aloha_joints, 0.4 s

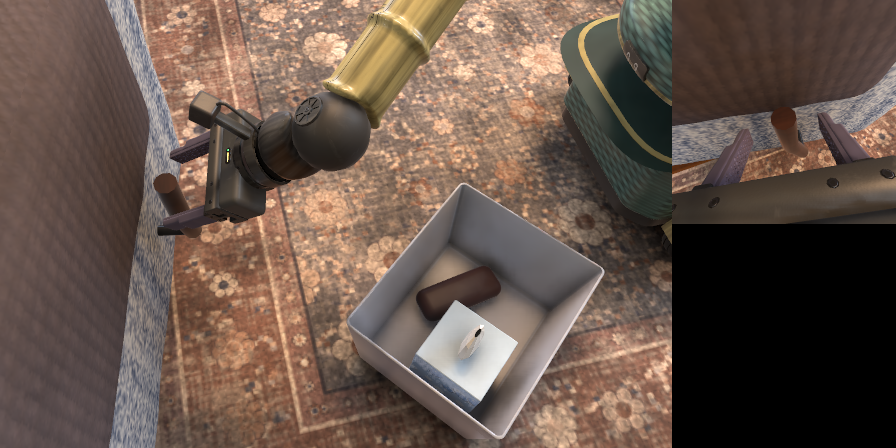R joints -1 71 40 57 -104 50 -99, 853 124 375, 75 -28 -60, -21 -96 18, 76. Torso joints 101. Camera 776 534 945, -14 -49 -86, -97 23 3
[-0.012, 1.234, 0.697, 0.991, -1.813, 0.870, -1.732, 0.69, 0.101]

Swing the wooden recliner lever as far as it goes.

[0.029, 1.030, 0.759, 1.309, -1.817, 0.990, -1.596, 1.00, 0.102]
